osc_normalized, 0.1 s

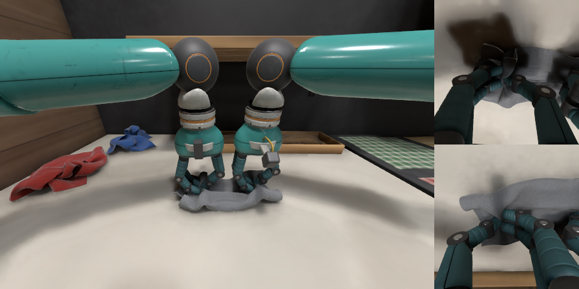R 462 -76 24, 7 2 -100, -6 100 1, 0, tips 0 -14 143, 12 2 144, -12 0 145. L 455 32 23, 7 0 -100, 7 -100 1, 0, tips 0 3 143, 12 -12 146, -12 -12 143. Base. Head 0 25. Camera 200 0 245, 91 0 -42, 0 -100 0

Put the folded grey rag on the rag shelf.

[-0.004, 0.003, 0.029, -0.002, -0.001, -0.006, 1.00, 0.000, 0.000, 0.000, 0.000, 0.000, 0.000, 0.000, 0.000, 0.000, 0.002, 0.000, 0.029, -0.003, -0.001, -0.005, 0.99, 0.000, 0.000, 0.000, 0.000, 0.000, 0.000, 0.000, 0.000, 0.000, 0.000, 0.000, 0.000, 0.000, 0.000]
